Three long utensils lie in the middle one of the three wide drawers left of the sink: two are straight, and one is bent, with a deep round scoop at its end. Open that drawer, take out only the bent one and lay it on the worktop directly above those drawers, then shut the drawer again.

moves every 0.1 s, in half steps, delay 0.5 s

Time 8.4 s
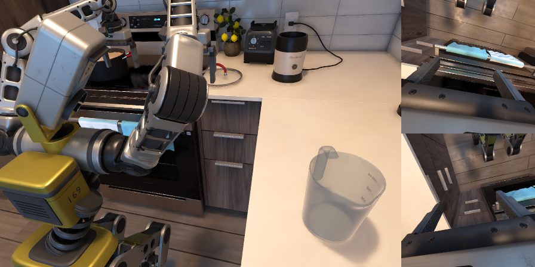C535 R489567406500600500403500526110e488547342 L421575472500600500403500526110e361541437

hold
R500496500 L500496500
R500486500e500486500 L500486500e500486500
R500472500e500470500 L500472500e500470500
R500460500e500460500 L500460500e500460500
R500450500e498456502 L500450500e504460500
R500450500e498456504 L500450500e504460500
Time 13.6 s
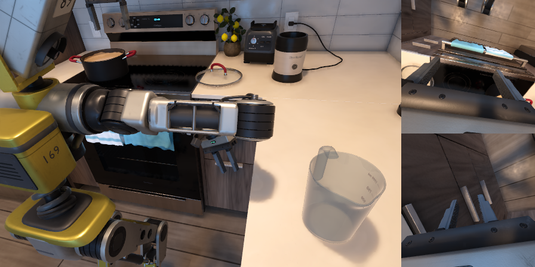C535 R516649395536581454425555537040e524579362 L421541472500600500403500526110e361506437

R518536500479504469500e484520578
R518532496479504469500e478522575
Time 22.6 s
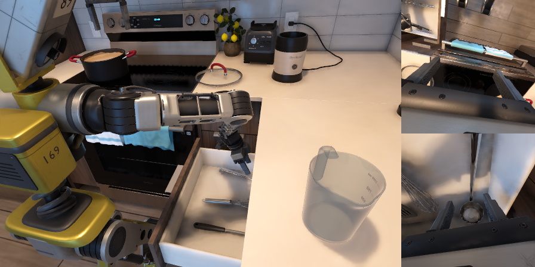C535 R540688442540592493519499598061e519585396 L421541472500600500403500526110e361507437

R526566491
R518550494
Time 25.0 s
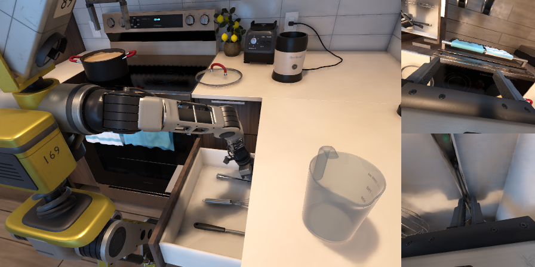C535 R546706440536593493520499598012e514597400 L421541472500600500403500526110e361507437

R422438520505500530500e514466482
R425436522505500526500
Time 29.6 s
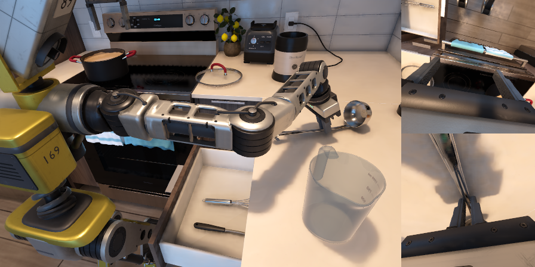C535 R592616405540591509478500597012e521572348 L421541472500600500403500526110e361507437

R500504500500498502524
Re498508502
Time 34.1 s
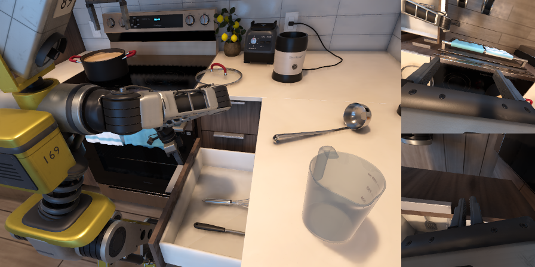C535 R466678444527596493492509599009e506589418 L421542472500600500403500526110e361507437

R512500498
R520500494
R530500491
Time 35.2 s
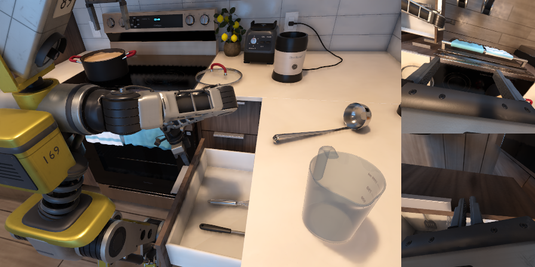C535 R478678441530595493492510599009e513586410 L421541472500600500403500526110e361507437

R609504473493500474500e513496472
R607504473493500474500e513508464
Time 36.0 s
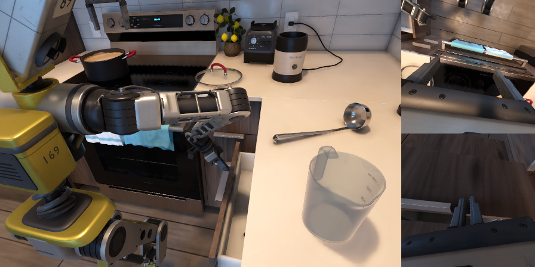C535 R518679431558580485497520598009e519585398 L421541471500600500403500526110e361507437

R532500491
R524500493
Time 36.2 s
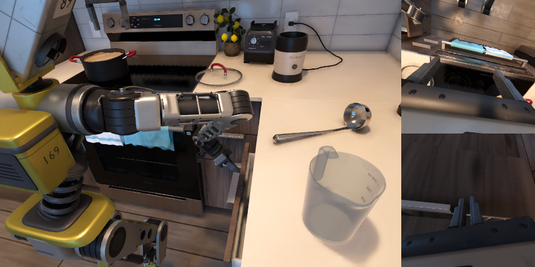C535 R531679427566574483500523597009e520585395 L421541472500600500403500526110e361507437

R516500498
R512500498
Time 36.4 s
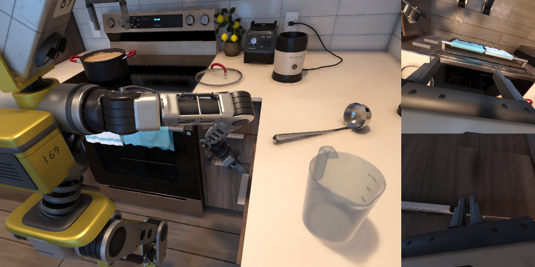C535 R537679426568572482501523597009e520585394 L421541471500600500403500526110e361507437

R506500498
R504500498
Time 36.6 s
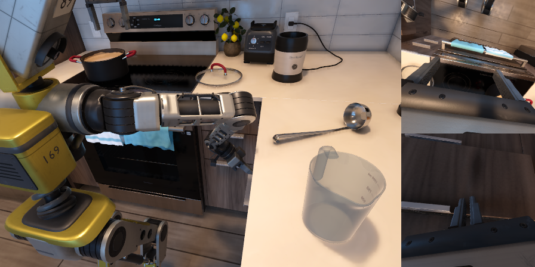C535 R543679424568571482501524597009e521584391 L421541472500600500403500526110e361507437

R502500500
hold
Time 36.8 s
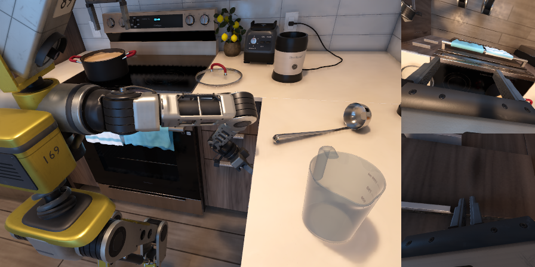C535 R545679424568571482501524597009e521584391 L421541472500600500403500526110e361507437

hold
R490498502
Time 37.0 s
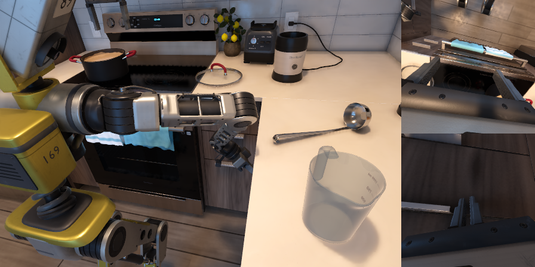C535 R546679423568571482501524597009e522584390 L421541472500600500403500526110e361507437

R478496507500500500522
R460494511
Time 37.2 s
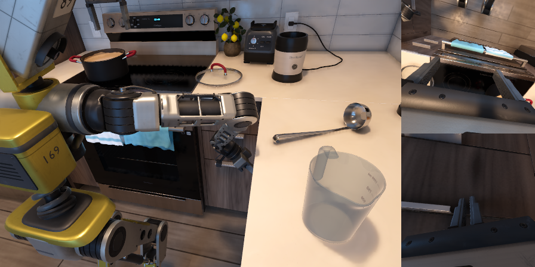C535 R547679423568571482501524597009e522584390 L421541472500600500403500526110e361507437

R444492515500500500528
R428488520
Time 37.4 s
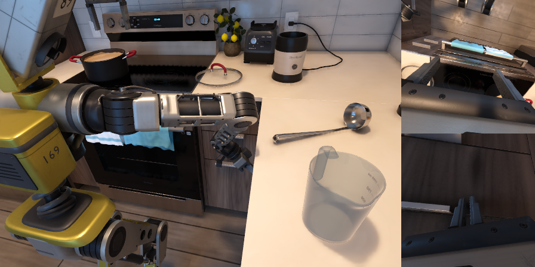C535 R547679423568571482501524597009e522584390 L421541472500600500403500526110e361507437

R418486518498500500525
R415486522
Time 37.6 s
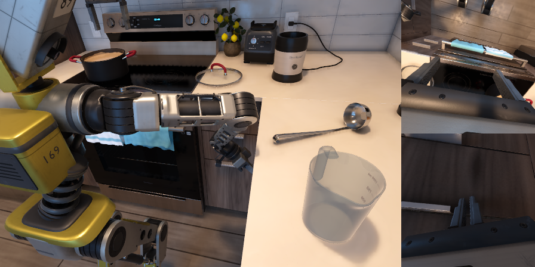C535 R544679424568571482501524597027e521584391 L421541472500600500403500526110e361507437

R419486522e481508544
R426488520e479508545
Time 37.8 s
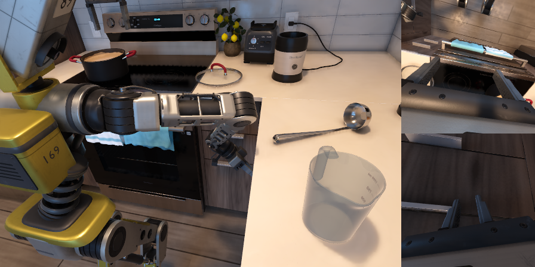C535 R539678426568571483500523597055e521584393 L421542472500600500403500526110e361507437

R436488518e481506538
R454492513
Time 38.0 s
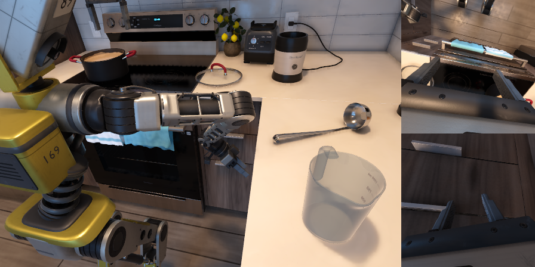C535 R530676428568571482500524597080e520585396 L421541471500600500403500526110e361507437

R470496509
R486498502
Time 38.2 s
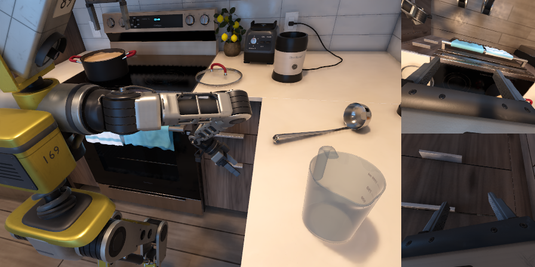C535 R523675429568571482500524597080e519586398 L421542472500600500403500526110e361507437

R496500500
hold
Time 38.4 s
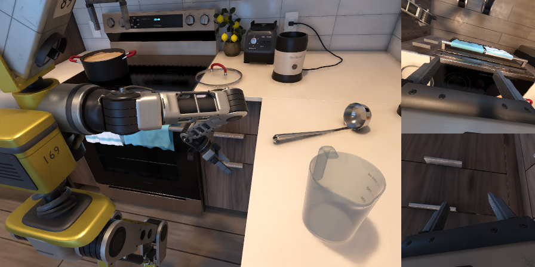C535 R516674431568571482500524597080e517586403 L421541472500600500403500526110e361507437

hold
hold
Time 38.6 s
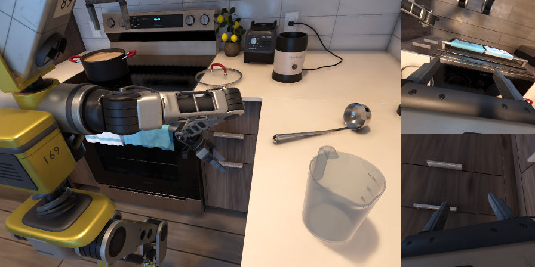C535 R511673433568571482500524597080e514587407 L421541472500600500403500526110e361507437

hold
hold
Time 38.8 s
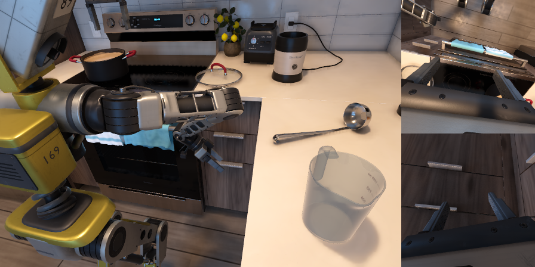C535 R510673433568571482500524597080e514587407 L421541472500600500403500526110e361507437

hold
hold
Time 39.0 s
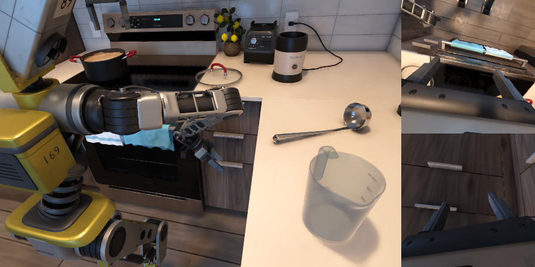C535 R510673433568571482500524597080e514587407 L421541472500600500403500526110e361507437

hold
hold
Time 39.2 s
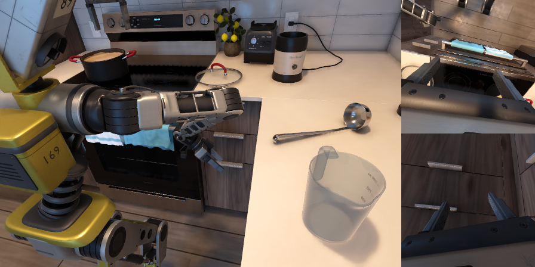C535 R510673433568571482500524597080e514587407 L421541472500600500403500526110e361507437

hold
hold
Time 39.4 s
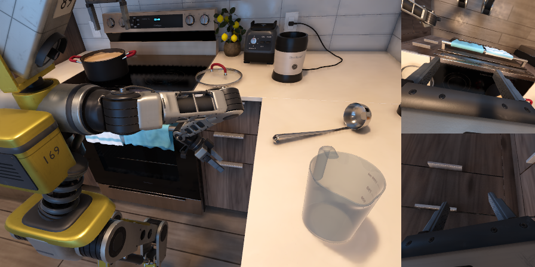C535 R510673433568571482500524597080e514587407 L421541472500600500403500526110e361507437

done
